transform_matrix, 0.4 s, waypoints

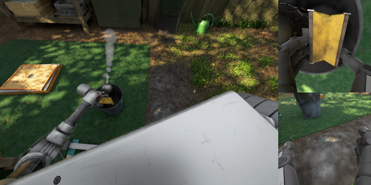R 192 -469 191, 75 63 -22, 64 -77 -3, 126, tips 0 -75 145, 23 74 147, 0 74 147, -23 74 147. L 563 131 278, 17 -15 -97, -90 39 -21, 58, tips 0 38 145, 23 -37 146, 0 -37 146, -23 -37 146. Camera 113 -25 996, 48 -19 -85, -37 -93 0
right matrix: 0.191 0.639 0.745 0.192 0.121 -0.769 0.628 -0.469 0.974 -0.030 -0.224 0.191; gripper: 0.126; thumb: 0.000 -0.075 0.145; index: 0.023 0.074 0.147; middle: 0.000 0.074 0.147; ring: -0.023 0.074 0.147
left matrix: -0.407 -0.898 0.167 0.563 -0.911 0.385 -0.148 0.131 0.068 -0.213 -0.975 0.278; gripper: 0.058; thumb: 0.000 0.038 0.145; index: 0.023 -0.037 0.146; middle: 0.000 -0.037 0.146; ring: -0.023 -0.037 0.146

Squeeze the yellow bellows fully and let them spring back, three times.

right matrix: 0.191 0.638 0.746 0.192 0.120 -0.769 0.628 -0.469 0.974 -0.030 -0.224 0.191
left matrix: -0.411 -0.882 0.232 0.568 -0.909 0.378 -0.173 0.129 0.065 -0.282 -0.957 0.278; gripper: 0.020; thumb: 0.000 0.014 0.139; index: 0.023 -0.011 0.142; middle: 0.000 -0.013 0.143; ring: -0.023 -0.012 0.142
